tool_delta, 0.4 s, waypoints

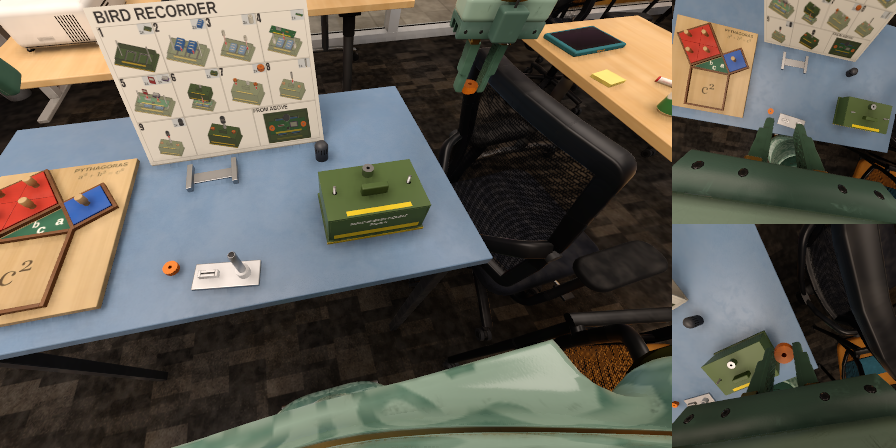R 222 248 438, 1 100 0, 100 -1 -2, 24. L -269 106 197, -6 94 33, 98 0 17, 29. Base. Camera 470, 0 84 54, 100 0 0

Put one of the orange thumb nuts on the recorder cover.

R501499500500500500488 L501499501500500500500 B477495480
